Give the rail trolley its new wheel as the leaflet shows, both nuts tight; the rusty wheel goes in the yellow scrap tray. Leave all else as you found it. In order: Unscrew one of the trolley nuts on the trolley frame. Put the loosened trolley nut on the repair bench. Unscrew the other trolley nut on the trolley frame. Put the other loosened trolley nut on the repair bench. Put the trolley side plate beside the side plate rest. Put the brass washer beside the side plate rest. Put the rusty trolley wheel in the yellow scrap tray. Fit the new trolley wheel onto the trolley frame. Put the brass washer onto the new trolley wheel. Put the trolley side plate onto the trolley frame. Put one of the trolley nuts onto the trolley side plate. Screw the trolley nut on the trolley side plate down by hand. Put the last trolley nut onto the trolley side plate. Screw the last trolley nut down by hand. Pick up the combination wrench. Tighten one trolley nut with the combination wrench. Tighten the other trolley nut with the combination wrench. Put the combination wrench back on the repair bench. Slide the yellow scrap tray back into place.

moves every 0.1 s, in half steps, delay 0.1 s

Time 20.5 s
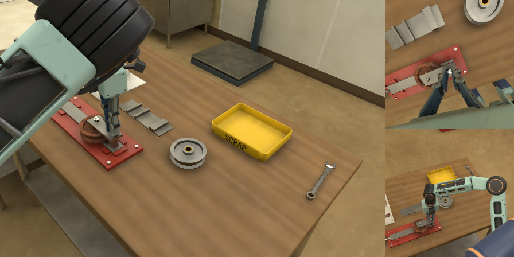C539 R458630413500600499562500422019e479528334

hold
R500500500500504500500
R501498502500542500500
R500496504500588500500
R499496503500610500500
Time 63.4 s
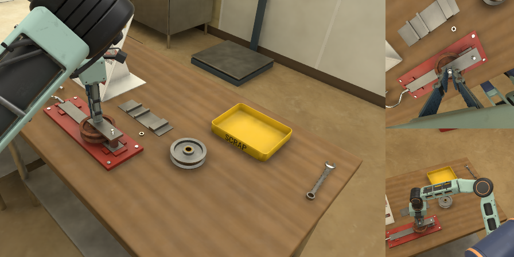C539 R444630426500600499565500424012e473532348

hold
hold
R500500500500500500500
hold
hold
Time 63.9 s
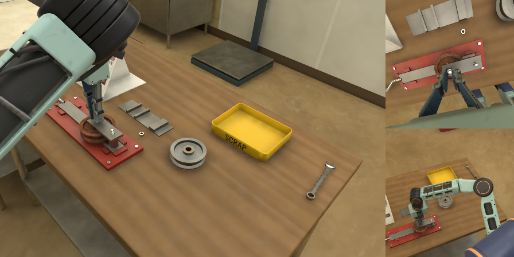C539 R444630426500600499572500430012e473532348

hold
R500500500500500500500
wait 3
R500500500500500500514
R500500500500500500510
hold
hold
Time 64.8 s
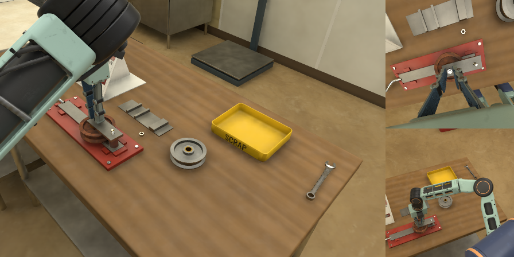C539 R444630426500600499572500430025e473532348

hold
hold
R500500500500500500506
hold
R500500500500504500500
R501498502500542500500
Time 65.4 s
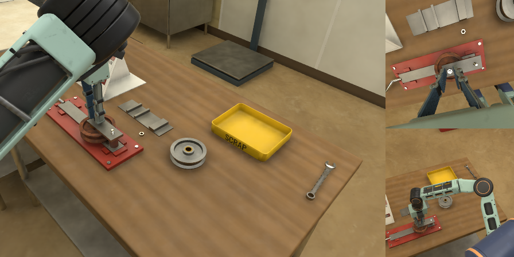C539 R444630426500600499571500430022e473532348

R501494502500588500500
R499494503500608500500
R501498502500614500500e469472502
R500500500500616500500
R500500500500614500500
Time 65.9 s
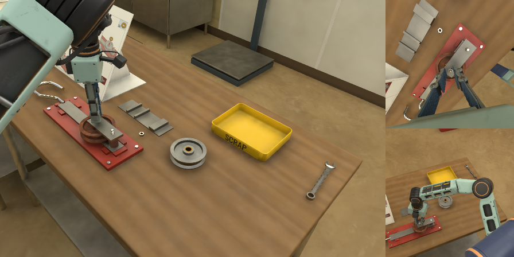C539 R445629426500600500503500400022e466526348

R497500499500612500500
R500500500498612501500e468480505
R500500500498614501500
R500500500499614498500
R500500500499614498500
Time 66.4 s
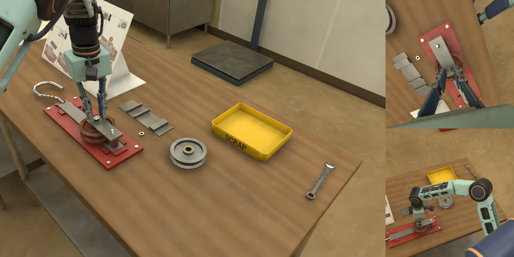C539 R445629426500600500408500461022e454518349

R499500498500614500500e470486504
R500500500500614500500
R502500499500614500500
R500500500500614500500
R500500500500612500500
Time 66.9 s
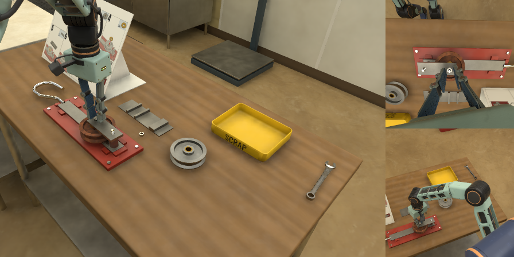C539 R445629426500600500417500555022e447515350

R500500500497614499500
R499500498497614499500e474494506
R500500500499612498500
R500502500500612500500
R498502501502614499500
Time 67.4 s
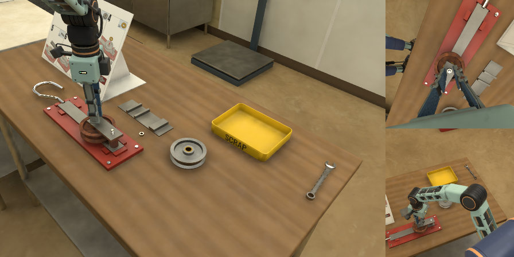C539 R445629426500600500521500598022e437512353

R500500500499614498500
R499498498499614498500
R500500500499610498478e477498504
R500500500500574500500
R502502499500528500500
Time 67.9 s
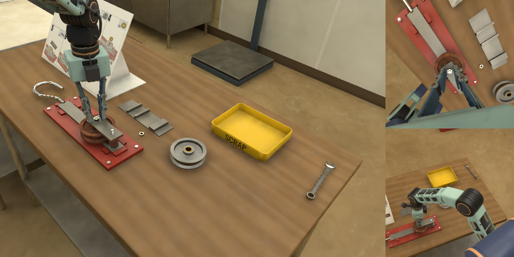C539 R444629426500600500595500531019e430512354

hold
hold
hold
R502500499500496500500
R502500499500462500500
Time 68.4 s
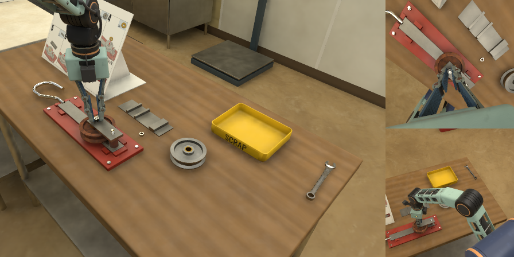C539 R445629426500600500597500526012e430512354

R502500499500416500500
R502500499500392500500
R502500499500386500500
R503500501500386500500
R503500501501384502500
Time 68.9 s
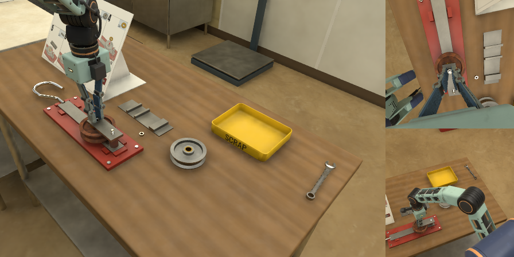C539 R444629426500600500543500590012e436512353

R503498501501386502500e537506492
R504498502501386502500
R504498502501384502500
R502498503503386501500
R502498503503386501500
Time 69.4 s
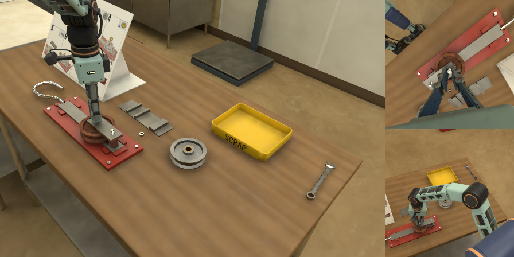C539 R444629426500600499440500580012e445514351

R502498503503386501500e538514494
R503498505503386501500
R503496505503386501500
R501496506503386501500
R501496506503384501500
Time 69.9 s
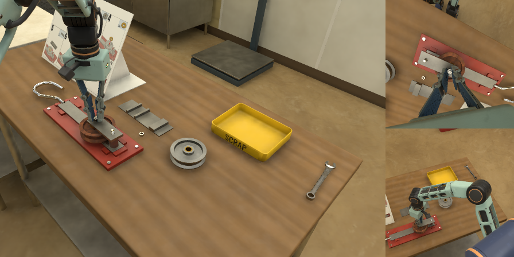C539 R445629425500600499400500495012e452517350

R501496506503384501500e541522495
R501496506503384501500
R501496506503386501500
R500494504503386501500
R500494504503386501500e539528496
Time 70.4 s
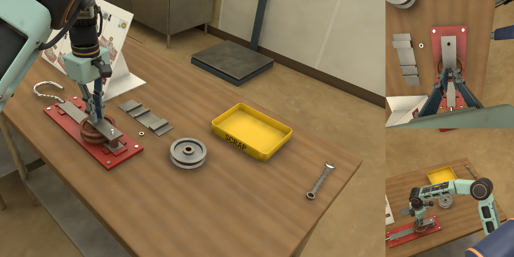C539 R445629425500600499469499405012e464524348

R500494504503386501500
R500494504503386501500
R500494504503390501500
R502494503501424502500e524524498
hold
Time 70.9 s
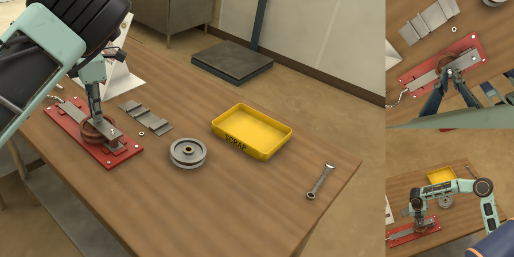C539 R444629426500600499566499425012e472531348

R502494503502494499500
R502494503502500499500
R500500500500500500500
hold
hold
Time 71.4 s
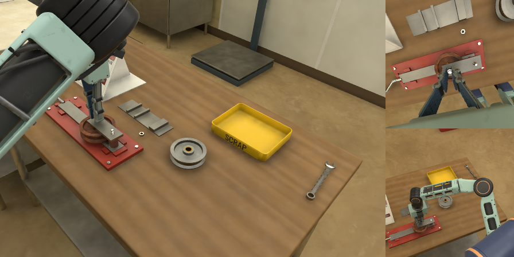C539 R444629426500600499571499430012e473532348

hold
R500500500500502500514
R500500500500502500510
R500500500500500500500
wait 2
R500498500502530499500
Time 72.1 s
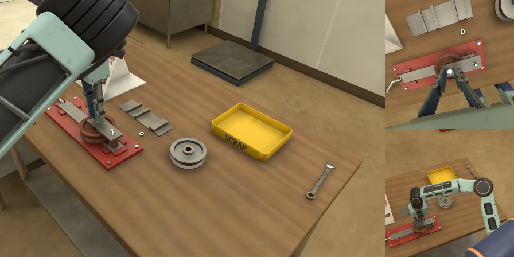C539 R445629426500600499571499430022e473532348

R501494502502578499500
R499494503500606500500
R499498503498612501500e470474501
R500500500500614500500
R502500499500614500500
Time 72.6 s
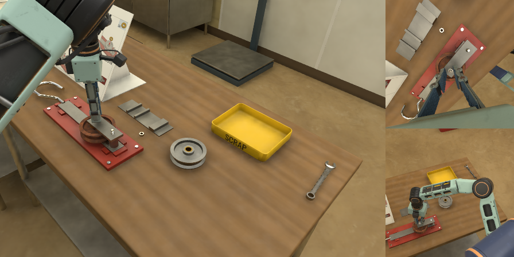C539 R445628426500600500508500400022e466526348

R500500500500614500500
R500500500500614500500e467478503
R500500500500614500500
R499500498498614501500
R498500501498614501500
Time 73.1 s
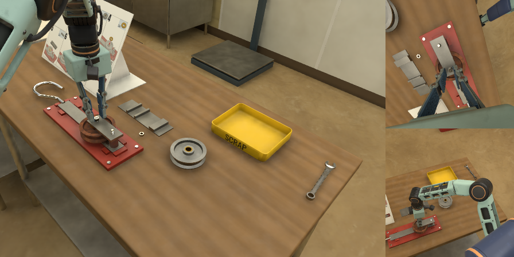C539 R445628426500600500415500447022e457519349

R500500500500614500500
R500500500499612498500e470486504
R500500500499614498500
R500502500500614500500
R499500498500614500500
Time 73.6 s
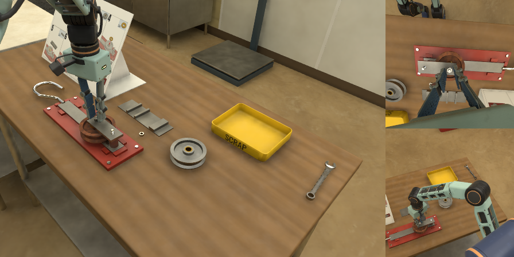C539 R445628426500600500414500551022e447515351

R499500498500612500500
R500500500499614498500
R500500500499614498500e474496506
R500500500500614500500
R502500499500614500500
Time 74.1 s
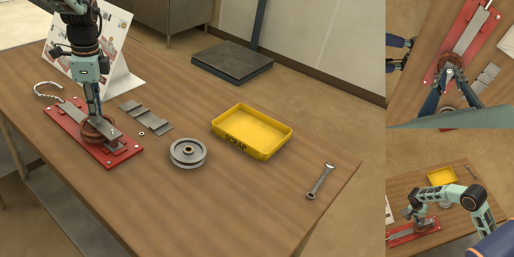C539 R445628426500600500516500599022e437512352

R500500500500614500500
R498500501499612498500
R500500500499614498478
R500500500499584498500
R499500498500536500500
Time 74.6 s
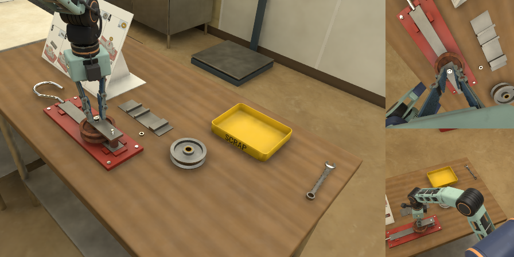C539 R445628426500600500591500541021e430511354

hold
hold
hold
hold
R502500499500470500500
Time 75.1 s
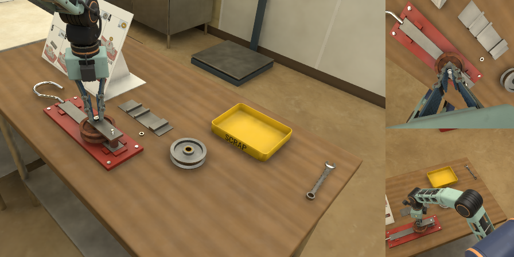C539 R445628426500600500597500526012e429511354

R502500499500424500500e525502495
R502500499500394500500
R503500501501388502500
R503500501501386502500
R503500501500388500500
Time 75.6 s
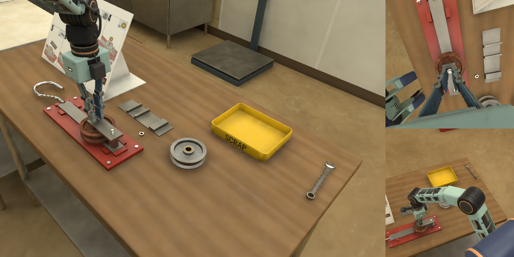C539 R444628426500600500557500583012e434512353

R503500501500386500500
R503498501501386502500e537508492
R504498502501388502500
R502498503501386502500
R502498503502388499500
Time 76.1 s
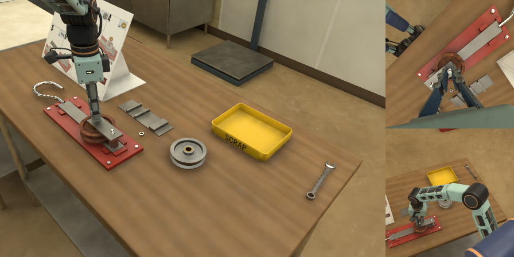C539 R444628426500600500453500588012e443513351

R502498503503388501500
R502498503501386502500e540514493
R502498503501386502500
R502496503503386501500
R502496503503386501500
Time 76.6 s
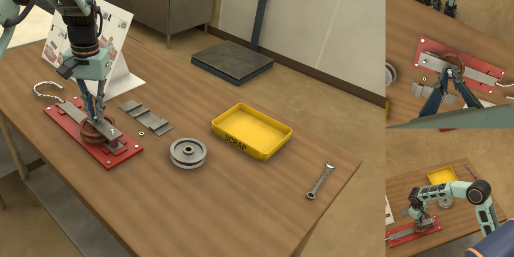C539 R445628425500600499401500490012e453517349

R502496503503386501500
R500496504503386501500e541522495
R500496504502386499500
R500496504503388501500
R502494503503388501500
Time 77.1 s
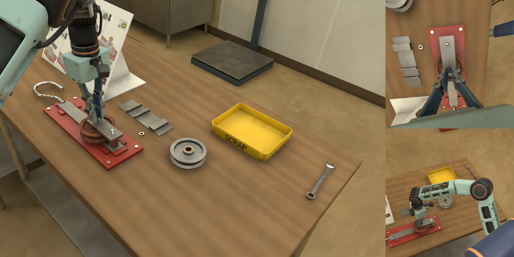C539 R445629425500600499454500411012e461522348

R502494503503386501500e537530497
R502492503500416500500
R502494503500464500500
R499494503
hold
